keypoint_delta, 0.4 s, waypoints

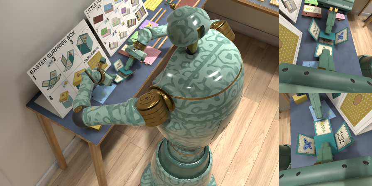R -68 1438 1221, -51 64 -57, -75 0 66, 0. L -135 1415 1143, 49 67 56, 75 0 -66, 0. Base. Camera 1464, 0 81 59, 100 0 0

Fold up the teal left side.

R500504499503500496496500502 L490509490487521483487522483 B500500500
